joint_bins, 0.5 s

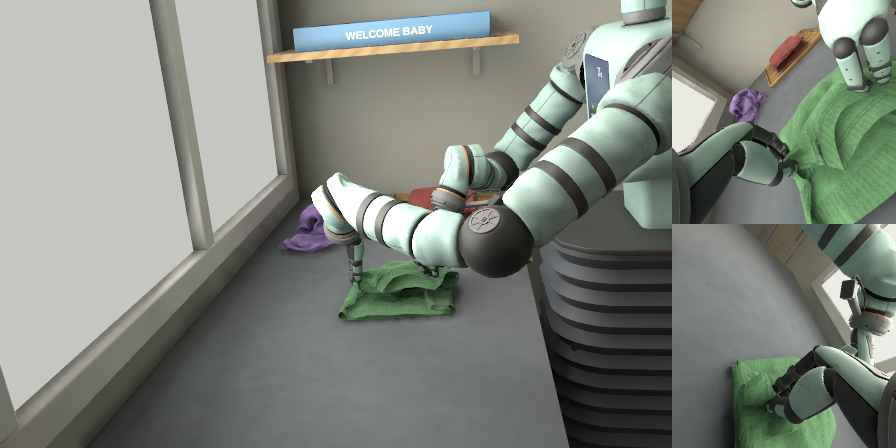R joints 42 15 -56 110 49 -96 60, 383 76 839, 1 -1 -100, 71 71 0, 3, tips 12 23 105, 18 38 104, 3 39 106. L joints 51 36 -42 81 102 -79 -21, 523 98 838, 0 0 -100, -17 99 0, 0, tips 18 -39 103, 18 -53 104, 6 -40 105. Torso joints 251. Base. Camera 324 1092 1290, 21 -92 -32, -98 -19 -9

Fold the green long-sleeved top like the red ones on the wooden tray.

126 128 125 121 121 139 123 1 128 128 128 128 128 128 128 128 128 124 126 128 123 125 131 121 0 128 128 128 128 128 128 128 128 128 128 128 128 128
